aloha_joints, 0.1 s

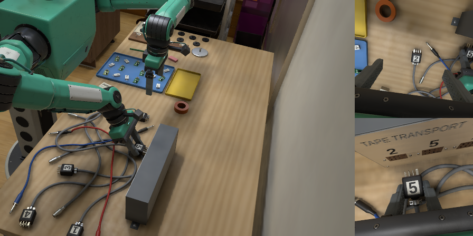R joints -46 128 28 136 -126 50 -88, 501 -281 28, 50 1 -86, 1 -100 -1, 33. L joints 102 6 -84 93 -78 97 -91, 491 -98 178, 0 0 -100, 0 -100 0, 110. Torso joints 495. Camera 753 -1018 888, -13 73 -67, 96 27 11
[1.783, 0.098, -1.463, 1.625, -1.353, 1.686, -1.590, 1.00, -0.797, 2.235, 0.487, 2.373, -2.200, 0.864, -1.528, 0.30, 0.495]

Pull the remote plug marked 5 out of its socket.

[1.783, 0.098, -1.463, 1.625, -1.353, 1.686, -1.590, 1.00, -0.798, 2.243, 0.487, 2.370, -2.193, 0.866, -1.530, 0.54, 0.495]
